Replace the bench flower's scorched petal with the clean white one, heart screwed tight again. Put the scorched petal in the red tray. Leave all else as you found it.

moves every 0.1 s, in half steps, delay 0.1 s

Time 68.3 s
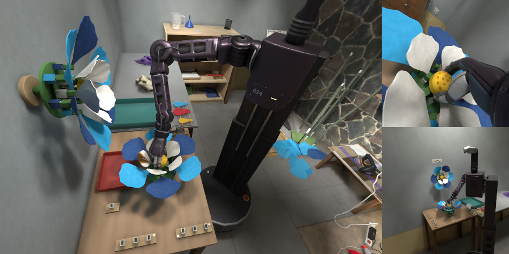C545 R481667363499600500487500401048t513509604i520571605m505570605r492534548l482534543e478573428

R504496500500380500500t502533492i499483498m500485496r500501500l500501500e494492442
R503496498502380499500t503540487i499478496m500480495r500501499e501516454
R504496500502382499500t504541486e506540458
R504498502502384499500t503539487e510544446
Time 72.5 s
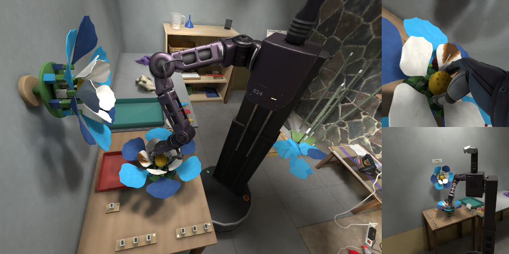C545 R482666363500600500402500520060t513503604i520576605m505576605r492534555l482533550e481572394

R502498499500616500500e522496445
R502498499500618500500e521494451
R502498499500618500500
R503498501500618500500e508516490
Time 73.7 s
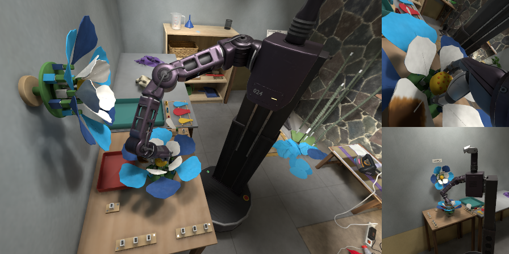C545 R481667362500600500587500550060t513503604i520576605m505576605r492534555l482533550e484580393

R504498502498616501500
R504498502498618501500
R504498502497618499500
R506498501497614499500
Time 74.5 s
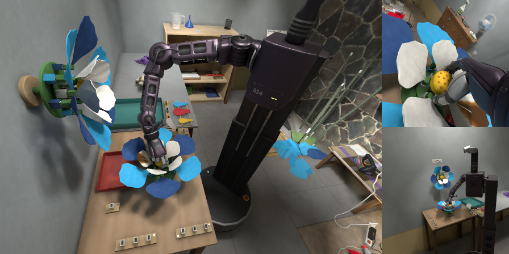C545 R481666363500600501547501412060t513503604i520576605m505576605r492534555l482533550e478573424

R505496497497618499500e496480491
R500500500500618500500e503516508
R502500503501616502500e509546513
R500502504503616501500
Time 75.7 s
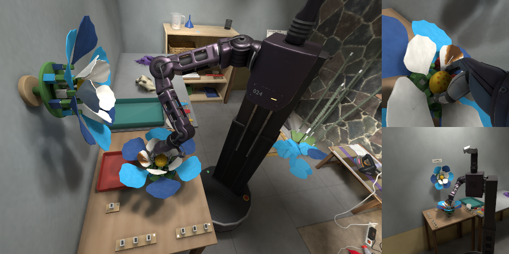C545 R482667363500600500400500502051t512508604i520572605m505572605r492534555l482533550e480581409

R502498499500500500500t503535490i498479497m500482495l501500498
Rt504539488i498478497m499480495r500500497
Rt504540487i498476496m499480495l500500498
R502498499500488500500r500500498l500500498
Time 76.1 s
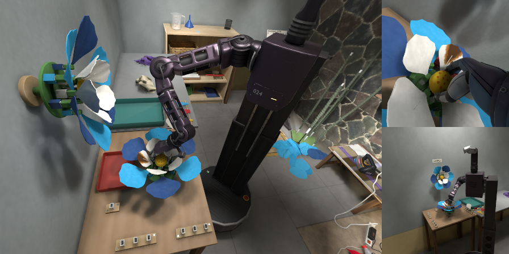C545 R482667363500600500400500503046t512511604i520571605m505570605r492534554l482533548e480581409

R502498499500466500500t504536489i498479497m501482496r500500498e494484516
R502498499500436500500t504530492i498483498m501486497r500500498l500500498
R503498501500408500500t503523496i499487499m501489498r500500498e492482569
R503498501500390500500t503517497i499490499m500492498r500500498l500501498e496484593
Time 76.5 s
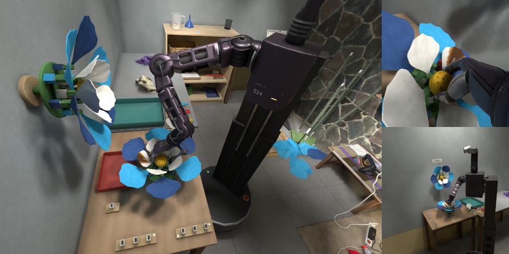C545 R482666363500600500402500481046t512511605i520571605m505570605r492533551l482534546e479579412

R503498501500382500500t502514498i499491499m501493499r500500498e501486594
R502498499498382501500t501512498i499492499m501494499r500501498l500501498
R503498498498382501500t501516498i499489499m501492499e496464531
R504498500500384500500t502525495i499484498m500487497
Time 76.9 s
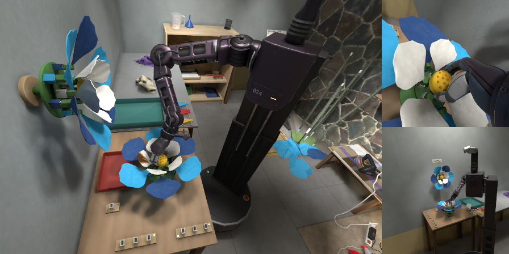C545 R481666363500600500444500417048t513510604i520571605m505570605r492533549l482535544e479576428

R504498500502382499500t503537489i499478497m500482495r500501499
R504498500501382497500t504539487i498477496m500480494
R506496498499382498500m500481495r500501499e497496454
R506496498499382498500t504536489i498479497m500482496r500501499e502524458
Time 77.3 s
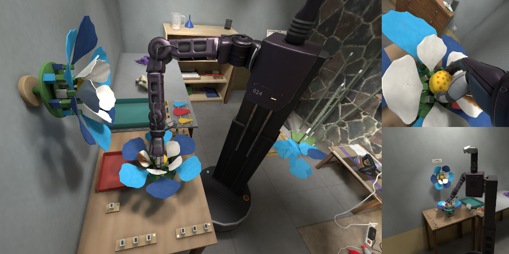C545 R481666363499600500530500405046t512511604i520570605m504569605r492535547l482535543e477569421

R506496501502382499500t503532491i499482497m501485496e507542462
R507498503503384501500t502526494i499486498m501488497
R507498503503384501500t502519497i499489499m501491498r499501500
R507498503502382499500t502514498i499491500m501493499
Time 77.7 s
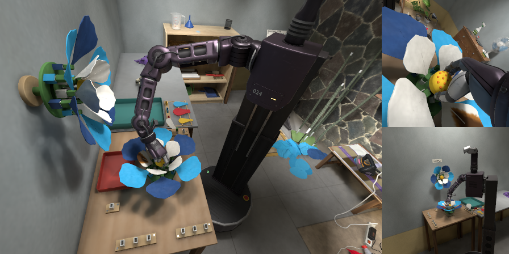C545 R481666362499600499585500447046t512511604i520571605m504570605r492536547l482535543e478575414

R505498504502382499500t502512499i500492500m501495499
R505498504502384499500t502511499i500493500
R504498502501384502500t503518498i499490499m501492499
R502498503501384502500t505529494i499485498m501487498r500500501l500500501e525492427
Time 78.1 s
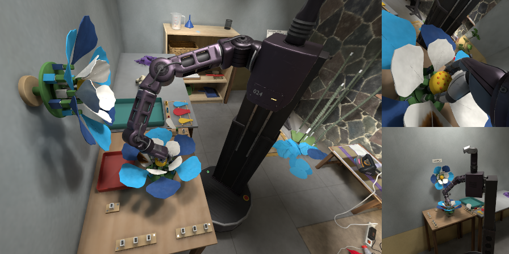C545 R482666362500600499597500525048t511509604i520570605m504570605r491536547l482535543e482578397

R502498503501384502500t506541487i498478496m500481495
R502498503503384501500t506542486
R502498503501384502500t506540487r500500499l500500499
R502498503500382500500t505537489i498481497m501484496
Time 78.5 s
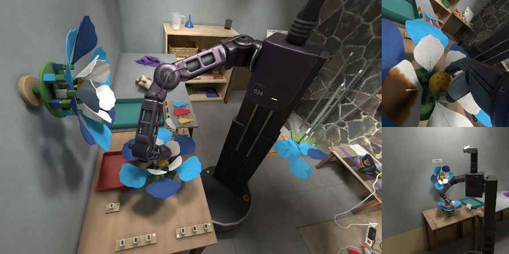C545 R482666362500600500540500592046t512510605i520569605m504569605r491536548l481535544e487575383

R502498503500384500500t505531492i499484498m501487497
R501496502500382500500t504524495i499488499m501490498
R501498502500384500500t504518497i499491499m501493499
R501498502500382500500t503514498i499493499m501495499e496472500
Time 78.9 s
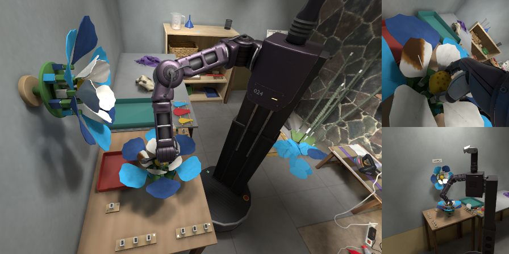C545 R482666362500600500471500596047t512510605i520570605m504569605r491536547l481535543e488570380

R501498502500384500500t503512499i500494500m501497500e485484524
R501496502500384500500t502515498i500493499m501496499e473496551
R501496502499384498500t502522496i500489499m501492498e467504571
R503496501499400498500t503533492i499485498m500488497r500500501l501500501e469504574
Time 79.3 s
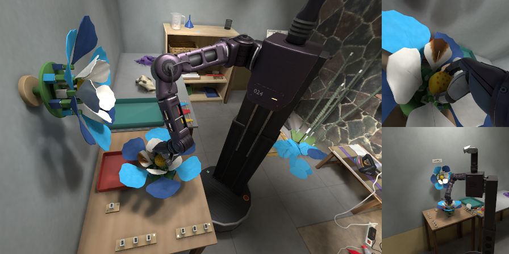C545 R482666363500600501411499545048t513508604i520569605m505569606r491536547l481535543e485567384

R504494500497426499500t504539489i498482497m500485496e478504562
R504492500497460499500l501500500e486504545
R504488500499482498500t503536490r500500499e490500533
R504490500t502532492i499484498m501487497e494500520
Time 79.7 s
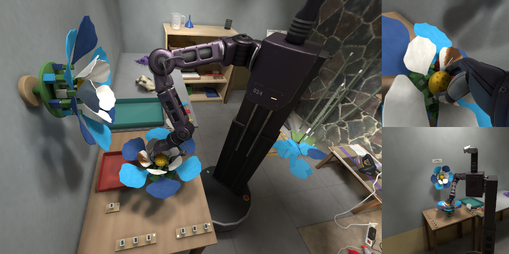C545 R482665363499600500400499493046t514510604i520569605m504568605r491536548l482535543e481568395

Rt501527495i499486499m501490498
Rt501522496i499489499m501492498
Rt500518497i499490499m500494499
Rt500516498i499491499
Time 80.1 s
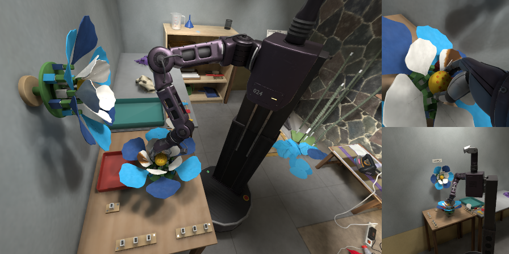C545 R482664363500600500400500490047t513510604i520570605m505569605r491536547l482535543e480568398

R503494501t500518498i499489499m500492499
R505472497499502498500t501523496i498487499m500490498e494492520
R511448491499504498500t502529494i498485498m500488497e489476531
R529430474500506496500t503532492i498483498m500486497
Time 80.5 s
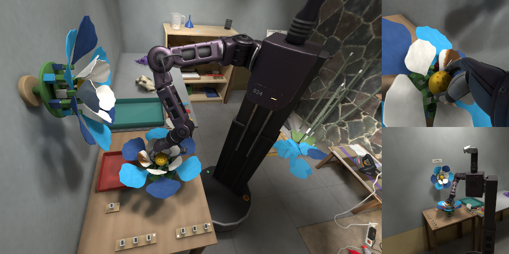C545 R482662362501600500400501491047t513510605i520570605m505569605r491536547l482535543e479567399

R549422454500506493500t503533491i498482497m500485496e505452471
R569432434e517458434
R583448423501504497500t503532492
R594470416499502503500t502529493i498483498m501487497
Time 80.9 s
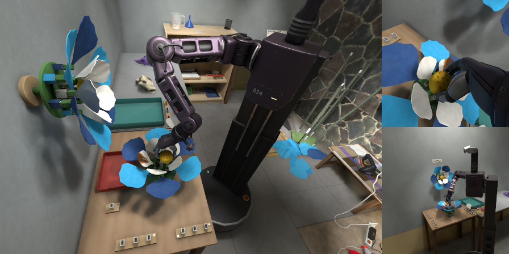C545 R490648355504600499400504495046t513511604i520570605m504569605r491536547l482535543e480559395

R594492413500500507500t502526494i499486498m501488497e594448340
R591516413501498509500t502522496i499488499m501490498e609472344
R587536413499498510500t501519497i499489499m500492499e605518378
R577564424500496507500t501518497i498490499m500493499
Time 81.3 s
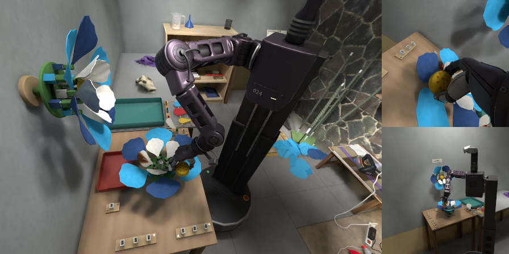C545 R508646338500600500400500495047t513510605i521570605m505569605r491536547l482535543e496553367

R560584435t501517498
R546604446t501519497i498489499
R535612454499496498500t502525495i498485499m500489498e547620491
R522610467t503531492i498483498m500486497e534622512
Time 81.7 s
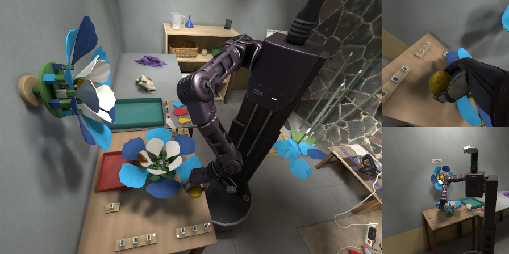C545 R521662324497600500400497494047t513510605i520570605m505569605r491536547l482535543e511569354

R511606476499498498500t503534491i498481497m500484496e529620527
R505598485498498497500t503535490e529606531
R500586493t503533491e530594535
R499574498499498498500t502531492i499483497m501486496e532578532
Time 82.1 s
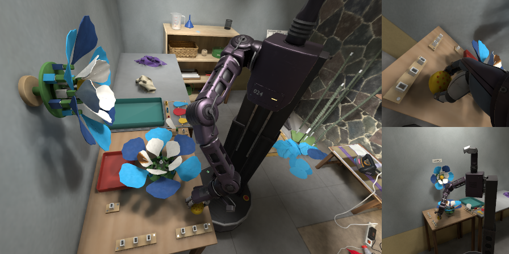C545 R524682318499600500400499492046t513510604i520570605m504569605r491536547l482535543e518592358

R498562501t502527494i499485498m501488497e532562527
R498550501t501523496i499487499m501490498e530550524
R498536501t501516498i498491500m500493499e525538520
R499520503t500506500i499497500m500497500e514524515
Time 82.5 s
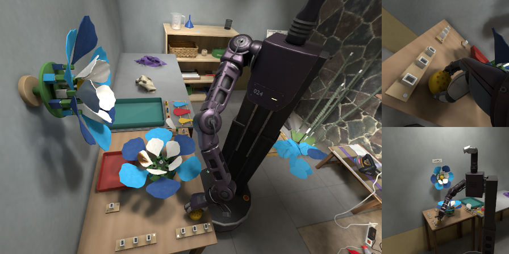C545 R524696317500600500400500492047t513510605i521570605m505569605r491536547l482535543e525605363

R499508503t500499500i500501500m500501500e506514510
Rt500497500i500503500m500503500e499506506
Rt500496500i500505500m500505500
Rt500488499i500512499m500512499r500500503l500500502
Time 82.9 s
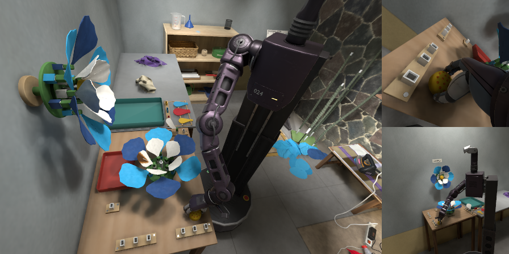C545 R524698317500600500400500491051t513508605i521572606m505571606r491536547l482535543e527609365

Rt500491500i500507500m500507500r500499503l500499502
Rt500495500i500502500r500498506l500498505
Ri499498500r500499504l500499503
Rt500502500r500500503
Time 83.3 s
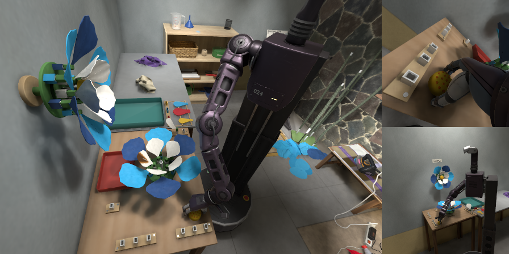C545 R524698317500600500400500491069t513498605i520580605m505579606r492534551l482533546e527609365

Rr500500502l501500501
Rl501500501
Rr500500502l500500501
Rl500500501
R503494501r500500501l500500501
R503482501l500500501
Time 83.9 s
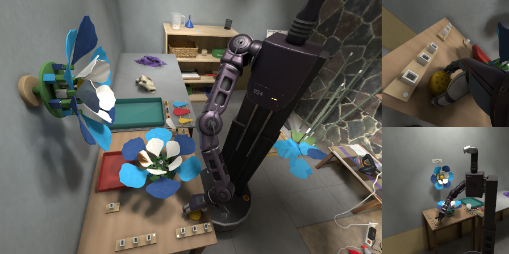C545 R524698317500600500400500491066t513500605i520579605m505579606r492534555l482533549e527609365

R502464499
R502448499l501500501e459460488
R500440500e459450484
R501440502e463450483
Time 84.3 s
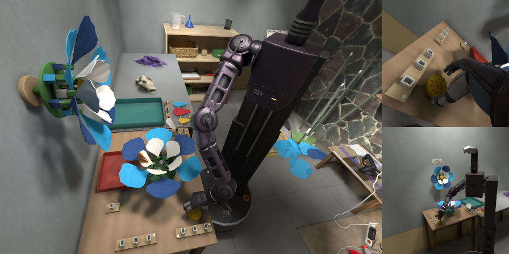C545 R524690317500600499400500491066t513500605i520579605m505579606r492534555l482533550e522605364

R501454502e475460487
R501476502
hold
hold
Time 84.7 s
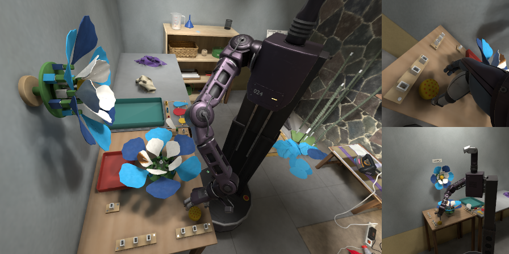C545 R523683318500600500400500491066t513500605i520579605m505579606r492534555l482533550e516597362

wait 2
Rm500499500
Rt500497500i498503500m499487497
Rt500494500i496507500m499469485
Rt500491499i494509499m500463469
Rt500492499m501471465
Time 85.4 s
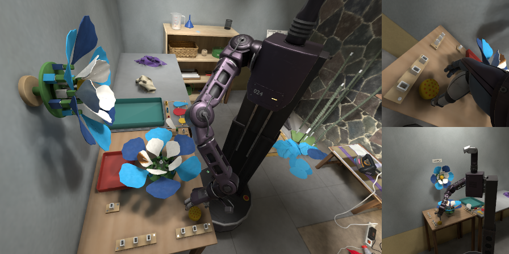C545 R524683317500600500400500491062t513496605i517585605m504557597r492534555l482533550e516597362

Ri497503499m501487475
hold
Rm500499494
Rm500500496
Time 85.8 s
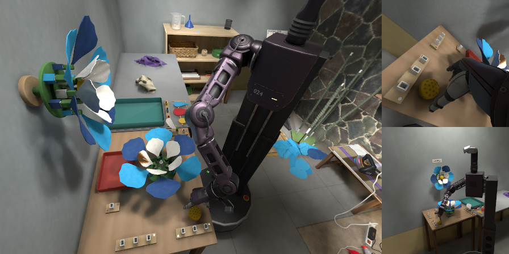C545 R524683317500600500400500491060t513490603i513589604m505537567r492534555l482533550e516597362

R500484500499506498500t500516501i500488501
R497458499499516498500e488460484
R491428501496528498500t500514501i500488501e481420470
R485404510495540496500t500511500i500488500e476392466
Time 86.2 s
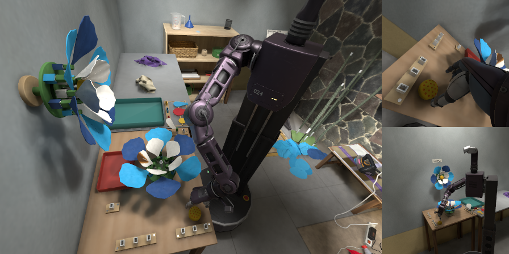C545 R523680317501600499400501496044t513501605i513579605m505537563r492534555l482533550e515594361

R473394525495552496500t500514500i500487500e467382478
R458392546500562496500t500513500i500489500e461380494
R443406567503568498500t500503500i500495500e459386510
R430426583505570497500t500507499i500490499m500500498r500500499l500500499e452408526
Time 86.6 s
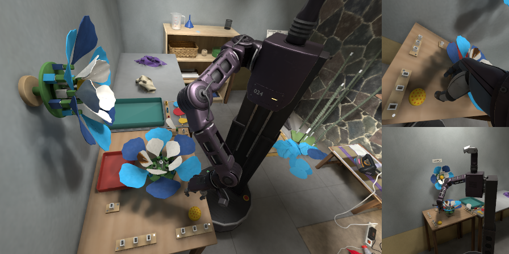C545 R518661321502600495404504528023t513516605i513565605m505537563r492534555l482533550e509572357

R421448591508568497500t500501500i500496500m500500499r500499500l500500501e441436545
R414466596509566496500t500503500i500496500
R409478594508564497500t501513497i501487497m500500499r500500499l500500499
R407494593506562498500t500501500i500499500m500500501r500500501l500499500e446482568
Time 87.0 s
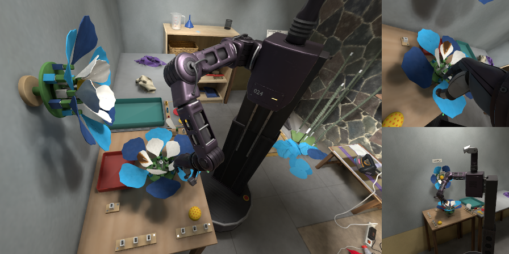C545 R500649341503600498430503572015t513519605i513559605m505536562r492533555l482533550e494557369

R408502583504558500500l500499500e456490561
R412512571504554502500r500500501l500500501e465506553
R422524557504548502500
R435538544503540505500i499501500
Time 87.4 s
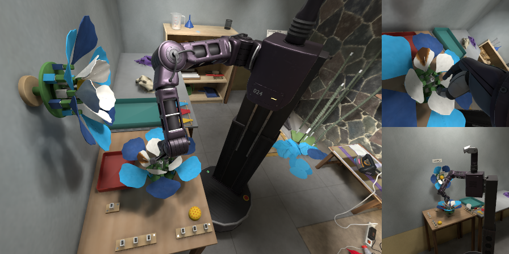C545 R482650356503600500463501593014t513521604i513558605m505536562r492533556l482532550e487558380

R456548528500530504500
R479552511500518504500
R495540503
R503522501
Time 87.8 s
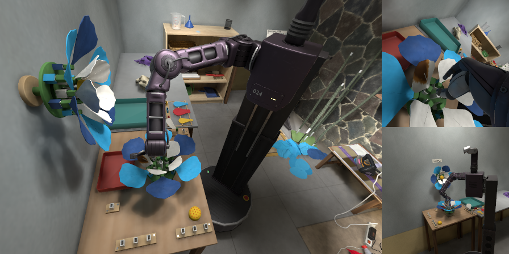C545 R474660361501600500481500598014t513520605i513558605m505536563r492534556l482533550e487567381

hold
hold
hold
hold
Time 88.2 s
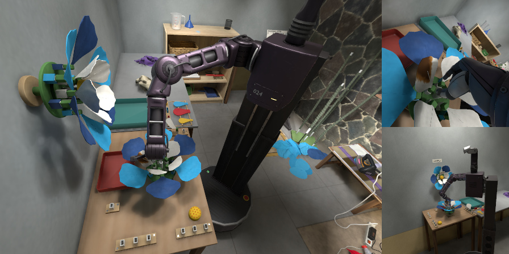C545 R474661361500600500481500598014t513520605i513558605m505536563r492534556l482533550e487568381

hold
R502496499
hold
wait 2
R503514498
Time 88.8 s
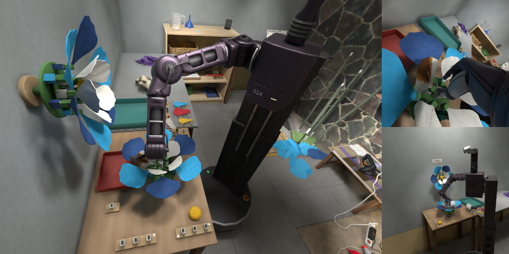C545 R474661361500600500481500598014t513520605i513558605m505536563r492534556l482533550e487567381

R503530498498500501500
R502542499
R501544502
R503540501
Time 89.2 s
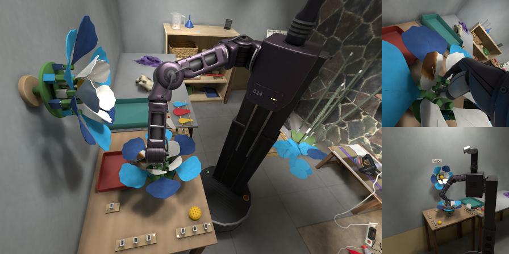C545 R473667361500600500481500598014t513520605i513558605m505536563r492534556l482533550e488572380

R504532500
R503520501
R503512501
hold
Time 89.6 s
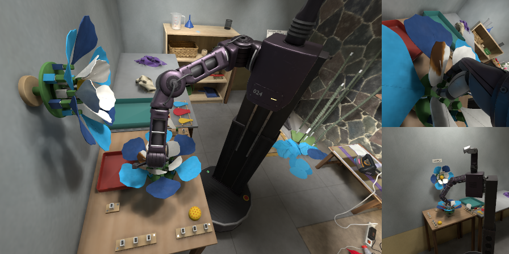C545 R473673361500600500481500598014t513520605i513558605m505536563r492534556l482533550e490578378

hold
hold
Rt500506500i500496500
hold
Ri500495500
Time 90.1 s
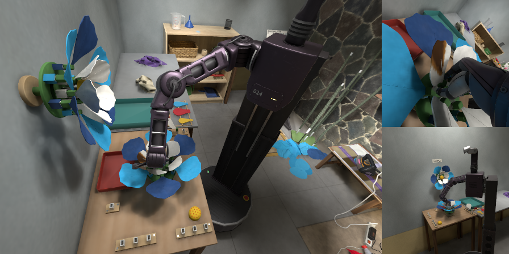C545 R474674361500600500481500598011t513523605i513557605m505536562r492534556l482533550e491578378

Rt500505500i500495500
Rt500504500i500495500
Rt500503500i501495500
Rt500503499i500496499l500500499
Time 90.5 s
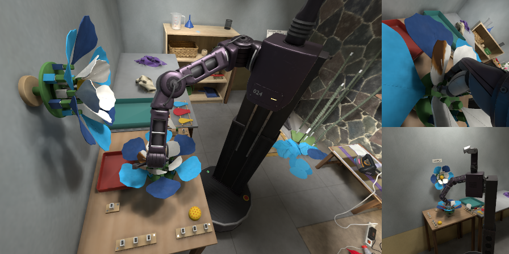C545 R474674361500600500481500598005t513526605i513552606m505536562r492534556l482533550e491578378

Rt501507498i501493498m500500497r500500498l501500498
R503496501i501494498
R503490501t500509498i501492498r500500497l501500498
R503484501m500500497l500500498
R503476501r500500498l500500498
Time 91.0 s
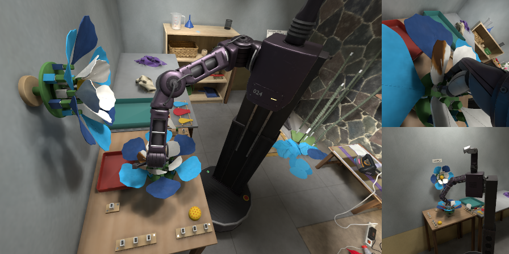C545 R474673361500600500481500598004t513527605i513551606m505537560r492533554l483533548e490578378

R503470501t501508498m500500497r500500498l500500498
R501464502
R503462501
R503462501m500500498r500501498l500501499
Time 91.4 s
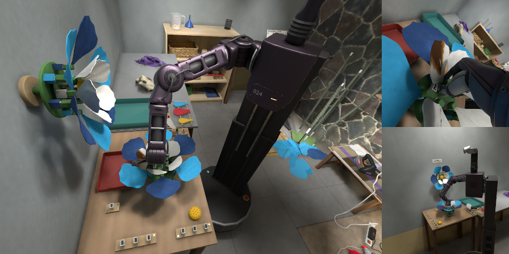C545 R474668361500600499481500598004t513528605i513551606m505537557r492533551l482533546e488573380

R502472499
R502484499
hold
R503498501
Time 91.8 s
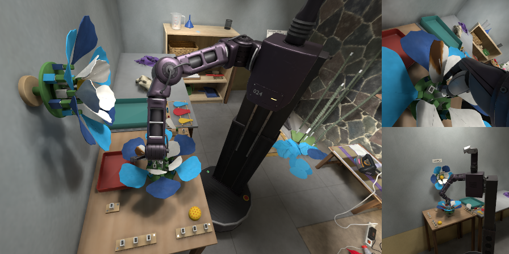C545 R474662361500600500481500598003t513528605i513551606m505537555r492534550l482534545e487569381

hold
hold
hold
R513474501502518499500
R527450504505540497500
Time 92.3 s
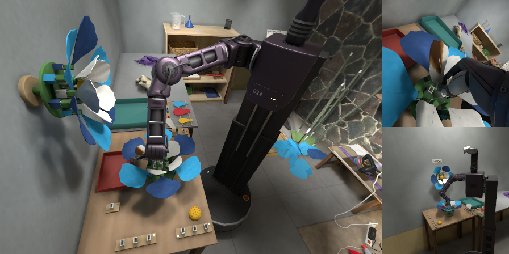C545 R474661361500600500484500599003t513528605i513551606m505537555r492534550l482534545e487568381

R547442510506568494500e490466514
R562452519508588490500e490470514
R569460522510600489500e485476529
R566468524510602489500e476490548
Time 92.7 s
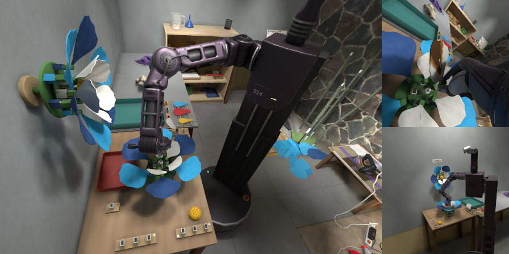C545 R483652363505600503530496595003t513528605i513551606m505537555r492534550l482534545e485563383

R556476528510604489500e471498566
R547480532511604488500
R534484535510604486500e470512609
R524486537509602485500e476524632
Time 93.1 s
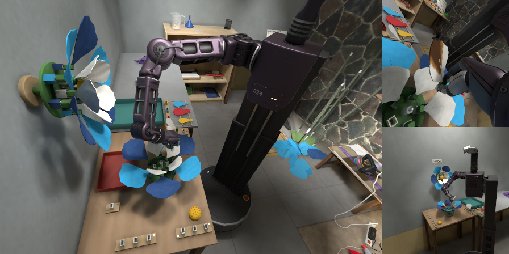C545 R494647370516599502588485546003t513528605i513551606m505537555r492534550l482534545e479561401

R505486542510604482500e486528649
R487486546510604479500e499524643
R463488550508602478500e512522637
R441488552505602478500e522520631
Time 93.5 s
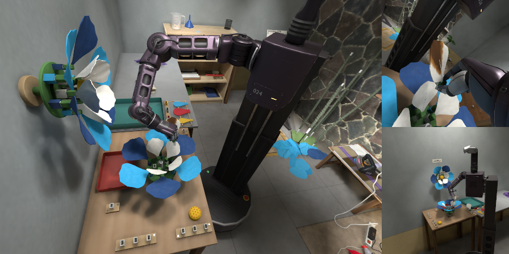C545 R493644377527596495595473485003t513528605i513551606m505537555r492534550l482534545e477565422

R415490552501598480500e525514605
R396494553499594479500e524506575
R385496547496584486500
R379500542493576493500
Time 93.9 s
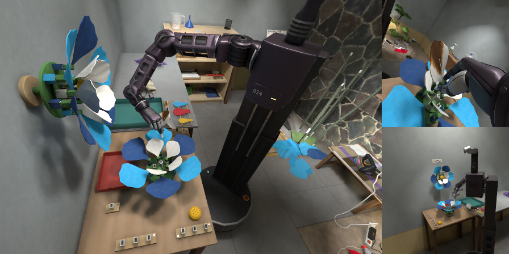C545 R475642387531592476560461430003t513528605i513551606m505537555r492534550l482534545e481568444

R379506537493566500500
R377508534493562504500
R378514528496560512500
R382518524499560517500
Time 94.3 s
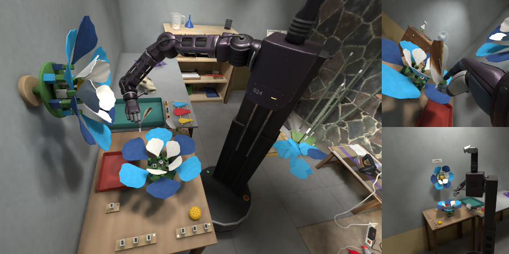C545 R450643394516590460523457413003t513528605i513551606m505537555r492534549l482534545e483571446

R385524521502560522500
R392528517506558525500
R403532512510554527500
R412534507513552527500
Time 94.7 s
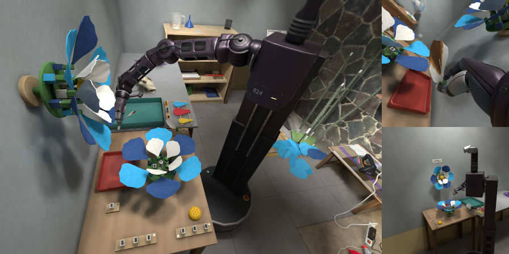C545 R426648399487591461492460409003t513528605i513551606m505537555r492534549l482534545e483576443

R427532504515544524500
R440530503515538519500
R466520498510522512500
hold
